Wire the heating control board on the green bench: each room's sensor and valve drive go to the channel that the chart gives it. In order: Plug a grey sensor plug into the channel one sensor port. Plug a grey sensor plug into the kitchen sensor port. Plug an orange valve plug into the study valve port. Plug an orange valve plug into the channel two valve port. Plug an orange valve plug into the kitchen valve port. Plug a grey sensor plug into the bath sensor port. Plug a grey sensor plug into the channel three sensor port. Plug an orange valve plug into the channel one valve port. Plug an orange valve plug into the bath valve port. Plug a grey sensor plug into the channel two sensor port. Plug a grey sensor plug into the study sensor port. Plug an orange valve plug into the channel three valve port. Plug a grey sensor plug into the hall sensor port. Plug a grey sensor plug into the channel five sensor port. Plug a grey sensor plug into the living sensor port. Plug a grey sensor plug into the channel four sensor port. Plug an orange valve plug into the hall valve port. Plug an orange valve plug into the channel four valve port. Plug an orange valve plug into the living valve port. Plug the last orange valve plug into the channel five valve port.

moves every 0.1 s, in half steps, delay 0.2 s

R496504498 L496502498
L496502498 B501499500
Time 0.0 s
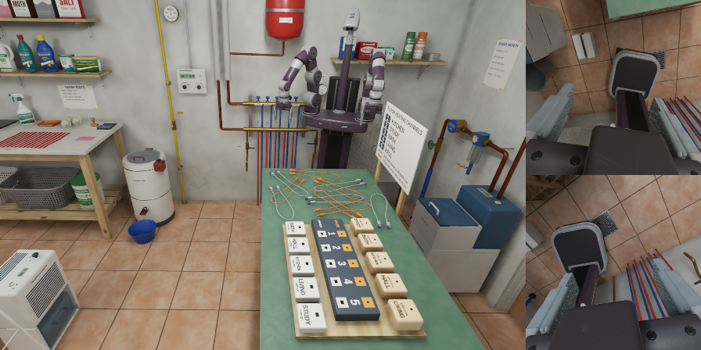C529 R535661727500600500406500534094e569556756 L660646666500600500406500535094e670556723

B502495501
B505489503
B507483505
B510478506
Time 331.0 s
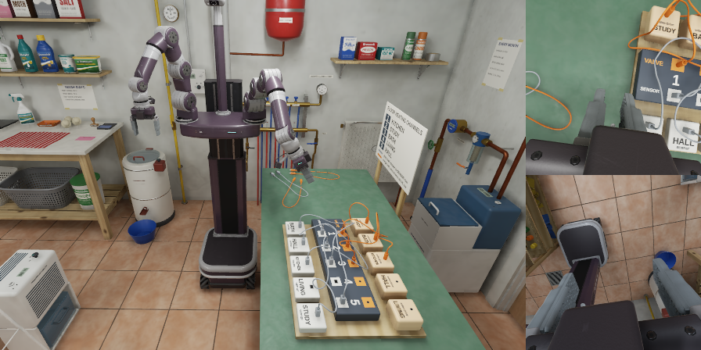C529 R361631580500600500400500499094e386526624 L550657520551586499500498400022e507563571

L435556562502516503500
L445580551503516505500
L463598535503516505500
L478606521500516504500
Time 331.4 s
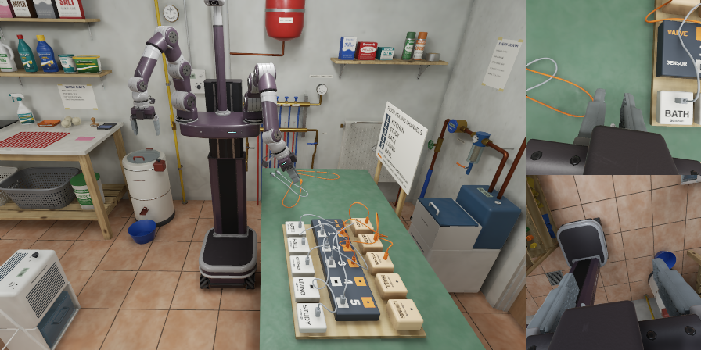C529 R361631581500600500400500499094e386526624 L538664531550587494490499400022e501558574

L487602513500516504500
L490594511499514503500
L494580509
L494562506
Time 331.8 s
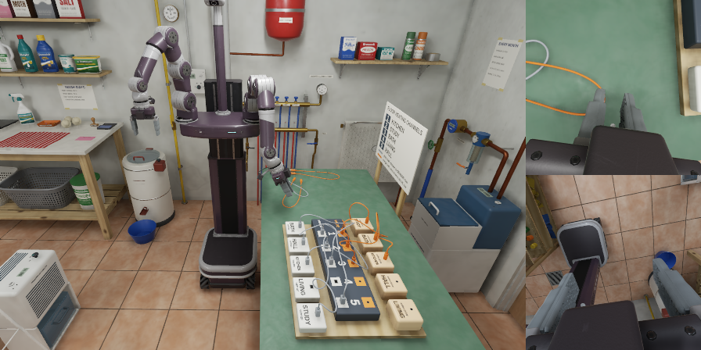C529 R361631580500600500400500499094e386526624 L532686536547588490479500402022e501571568

L497534502
hold
hold
hold
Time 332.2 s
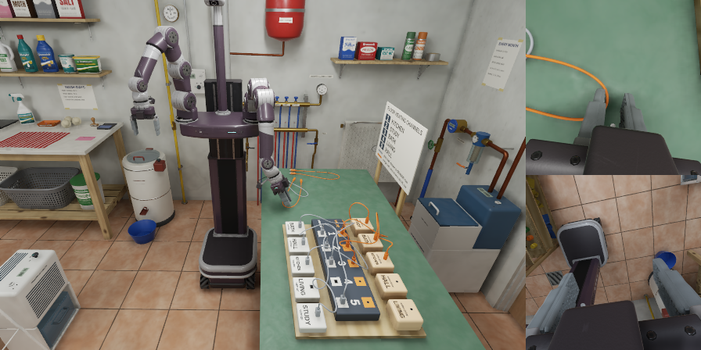C529 R361631581500600500400500499094e386526624 L531700538546588489476500403022e501583565

hold
hold
L503498501
hold
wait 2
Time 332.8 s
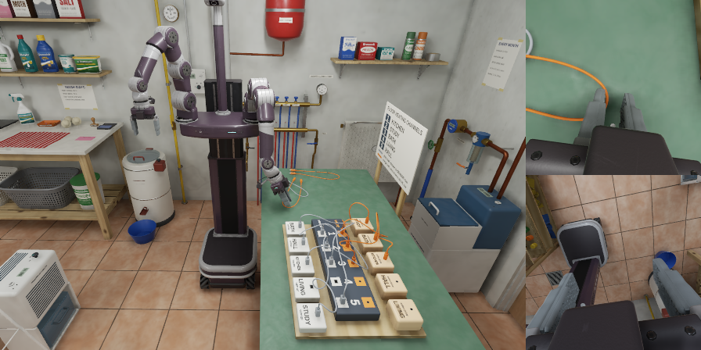C529 R361631581500600500400500499094e386526624 L531700537546588488476500403022e501583566

L502500503
L502504506
L502508506
L502510506
L500510507
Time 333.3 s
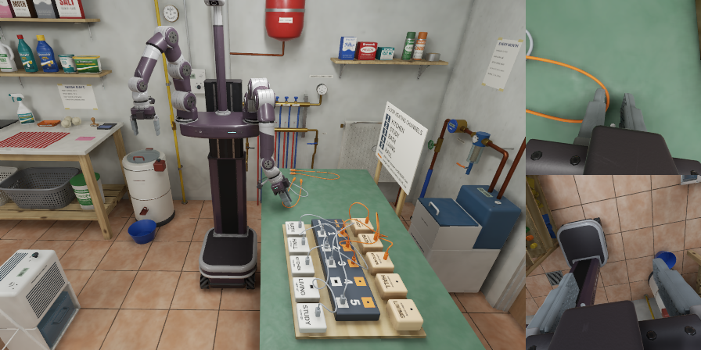C529 R361631581500600500400500499094e386526624 L532701538546588488476500403022e501583566

L500508507
L500508504
L500510504
L499510503
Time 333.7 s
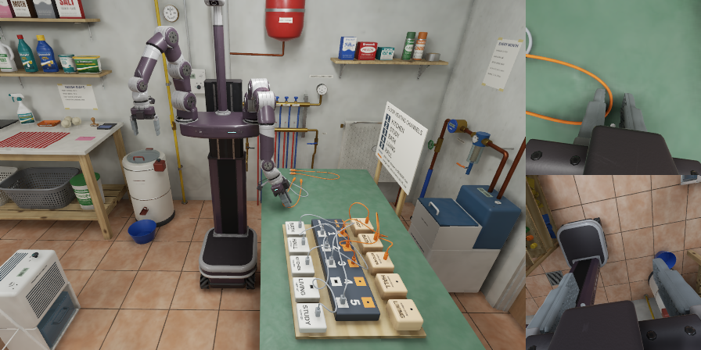C529 R361631581500600500400500499094e386526624 L532703539546588488476500403022e502585566

L501510502
L501510502
L499510503
L501498502
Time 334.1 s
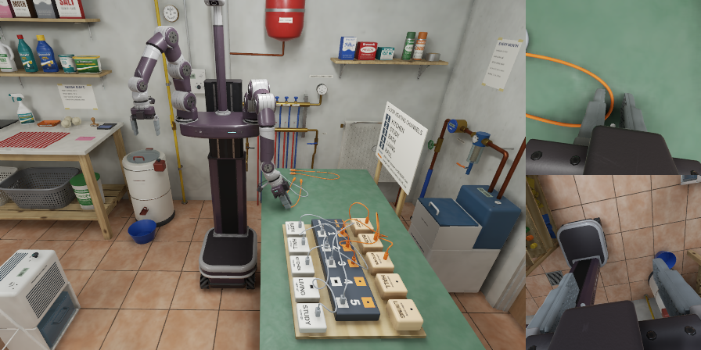C529 R361631581500600500400500499094e386526624 L532706539546588489476500403022e502588565

hold
L500498500
hold
hold
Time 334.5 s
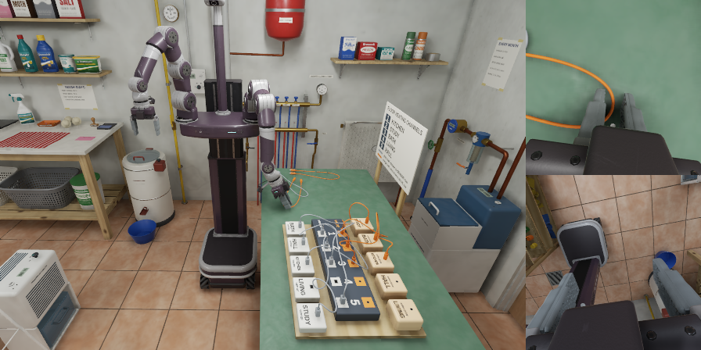C529 R361631581500600500400500499094e386526624 L532706539546588489476500403022e502588565

hold
hold
hold
L501498502501500502478
hold
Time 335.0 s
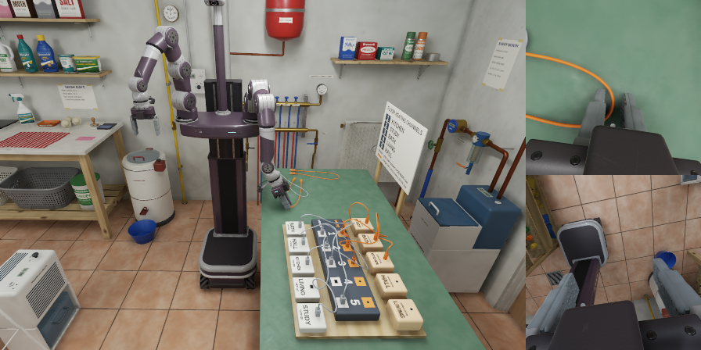C529 R361631581500600500400500499094e386526624 L532706539546588488476500403022e502588565

L499498503
hold
L499492503
L499470503
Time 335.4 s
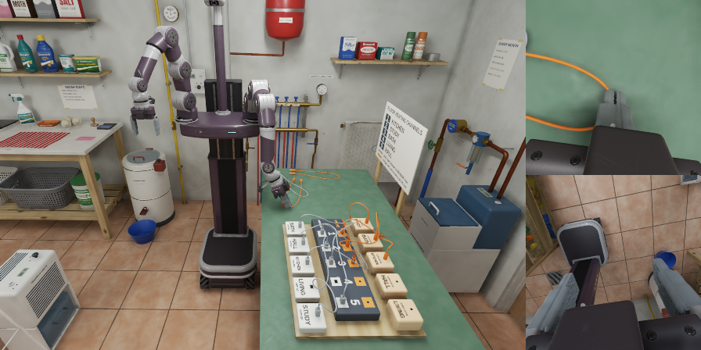C529 R361631581500600500400500499094e386526624 L532706539545589489476500403002e502588565

L499442503499500498500
L502416503496500498500
L502398503493500497500
L504388502487500494500
